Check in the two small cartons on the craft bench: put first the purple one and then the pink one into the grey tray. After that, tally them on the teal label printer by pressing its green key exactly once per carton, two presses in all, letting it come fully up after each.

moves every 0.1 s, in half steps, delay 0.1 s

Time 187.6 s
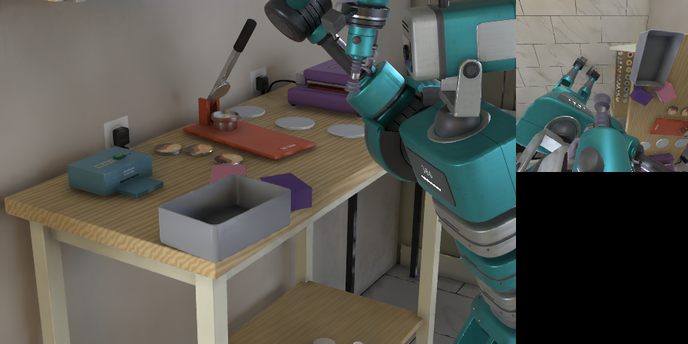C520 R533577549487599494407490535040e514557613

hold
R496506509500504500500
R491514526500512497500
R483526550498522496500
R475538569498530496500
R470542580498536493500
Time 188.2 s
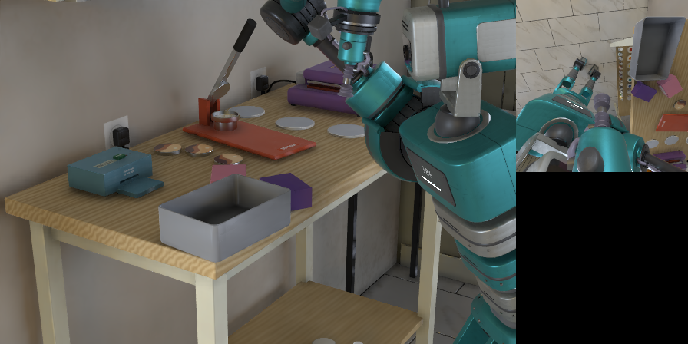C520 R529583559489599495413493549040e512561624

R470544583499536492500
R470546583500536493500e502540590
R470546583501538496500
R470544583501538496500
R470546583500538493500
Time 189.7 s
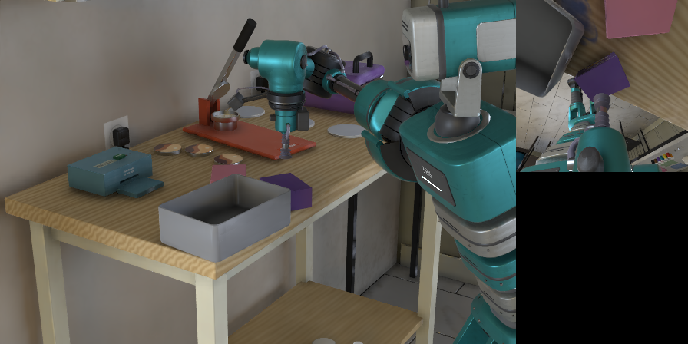C520 R509627613500600500483500599040e528602677

hold
hold
R501500498
R501514498
R500528500
R499538502
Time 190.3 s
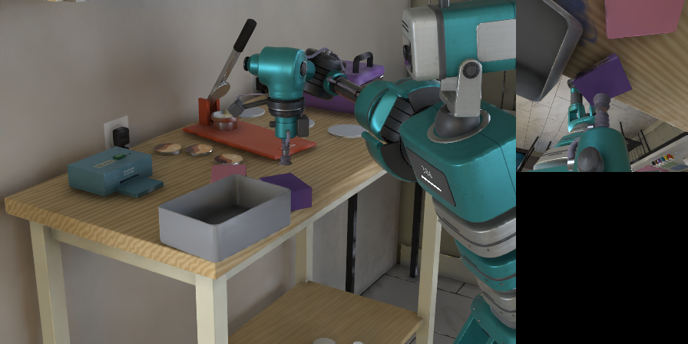C520 R509631613500600500483500599040e529603678

R500544500
R500538500
R500528500
R500518500
R500510500
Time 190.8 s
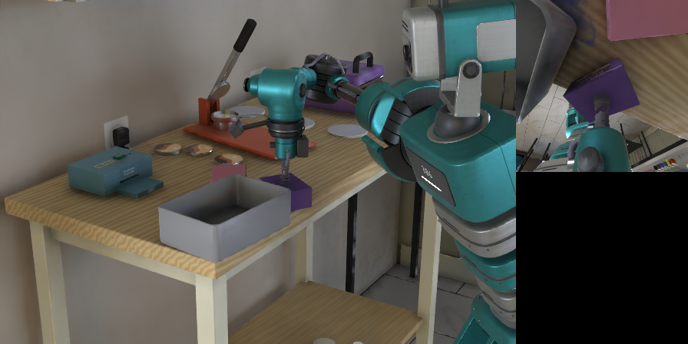C520 R509640613500600500483500599040e530606679

R500506500
hold
R500504500500500500460
hold
hold
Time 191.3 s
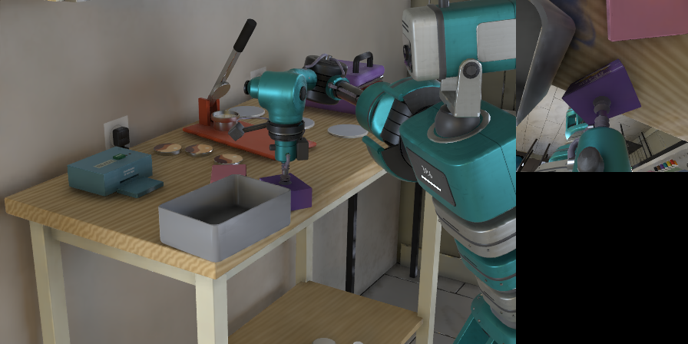C520 R509640613500600500483500599040e530606679

hold
hold
hold
hold
hold
R500488500e500492500
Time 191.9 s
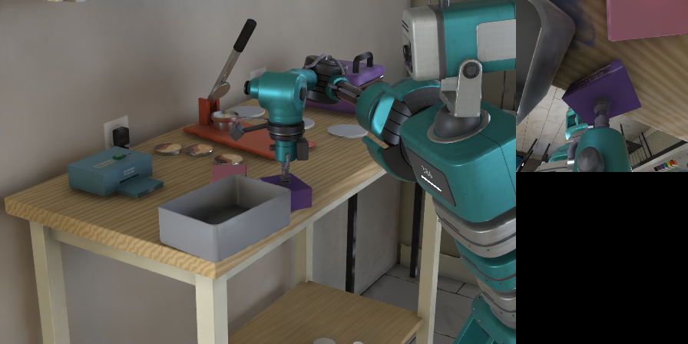C520 R509640613500600500483500599000e530606679

R500468500e498484496
R498440496500492500500
R494418491500484500500
R483408477500476500500e464456468
R471412458500470500500e452444454
